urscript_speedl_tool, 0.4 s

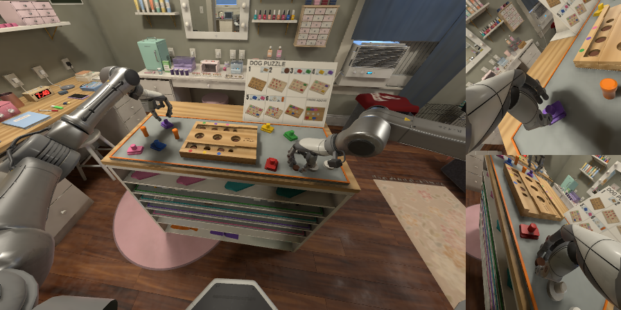R 239 432 381, -2 100 3, -58 -4 82, 20, tips 16 33 134, 26 69 135, 7 70 135, -11 44 71. L -337 397 673, 2 100 3, -64 4 -76, 31, tips 15 -27 134, 26 -74 135, 6 -74 135, -11 -43 72. Camera 1324, 0 70 71, 100 0 0

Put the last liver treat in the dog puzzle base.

speedl(in_tool([0.001, 0.000, 0.008, 0.00, 0.00, 0.00]), a=5) # right
rq_move(254) # right
set_thumb([0.003, 0.034, -0.012]) # right
set_index([-0.005, -0.013, -0.004]) # right
set_middle([0.001, -0.013, -0.006]) # right
set_ring([0.000, 0.000, -0.007]) # right
speedl(in_tool([0.001, 0.000, -0.001, 0.00, 0.00, 0.00]), a=5) # left
rq_move(179) # left
set_thumb([0.000, 0.000, 0.000]) # left
set_index([0.000, 0.000, 0.000]) # left
set_middle([0.000, 0.000, 0.000]) # left
set_ring([0.000, 0.000, 0.000]) # left
